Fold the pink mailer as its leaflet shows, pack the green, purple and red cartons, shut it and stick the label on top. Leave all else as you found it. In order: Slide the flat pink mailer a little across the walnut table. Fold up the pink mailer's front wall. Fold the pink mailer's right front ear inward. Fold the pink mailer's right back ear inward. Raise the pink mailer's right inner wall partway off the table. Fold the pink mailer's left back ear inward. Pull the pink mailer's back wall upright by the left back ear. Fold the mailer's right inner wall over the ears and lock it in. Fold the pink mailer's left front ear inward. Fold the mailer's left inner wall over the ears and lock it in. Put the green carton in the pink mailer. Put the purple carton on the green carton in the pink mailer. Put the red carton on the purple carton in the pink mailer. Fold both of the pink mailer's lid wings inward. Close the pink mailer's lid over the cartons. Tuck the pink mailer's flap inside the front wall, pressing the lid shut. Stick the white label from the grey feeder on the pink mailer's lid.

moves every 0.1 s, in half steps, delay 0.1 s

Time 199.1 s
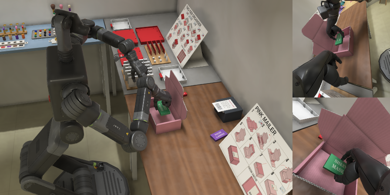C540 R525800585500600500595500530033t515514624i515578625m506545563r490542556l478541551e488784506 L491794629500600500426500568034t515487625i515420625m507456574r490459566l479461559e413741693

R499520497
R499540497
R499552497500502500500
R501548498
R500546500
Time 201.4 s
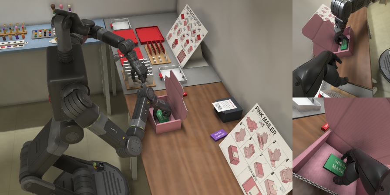C540 R525818585500600500596500530044t515507624i515587625m506544574r490540564l478539558e482790503 L491794629500600500426500568034t515487625i515420625m507456574r490459566l479461559e413741693

R500472494r500500502l501500501 L514470486
R502444486e519482495 L525450476
R505426465500506500500e525478486 L521460480
R509424445500514500500 L508482490
R515432431500522500500
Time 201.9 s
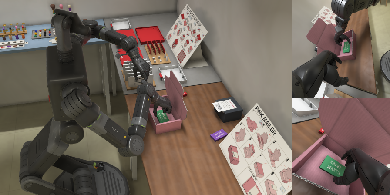C540 R526808582500600500596500528044t515507624i515587625m506544574r490540566l479539559e485787502 L495787626500600500426500568034t515487625i515420625m507456574r490459566l479461559e418741692

R520442424500524500500t500499500i500501500
R530456415500526500500
R536464411500526500500
R537470409500526500500
R537470409500526500500t500499500i500501500e506482453
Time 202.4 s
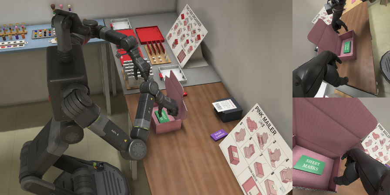C540 R533794561500600500600500507045t515506624i515587625m506544574r490540566l479539559e488784493 L495786626500600500426500568034t515487625i515420625m507456574r490459566l479461559e418742692

R537470409500526500500e506478453
R537470407500526500500
R535470408500526500500
R537470409497528501500t500499500i500501500
R540468412498528499500
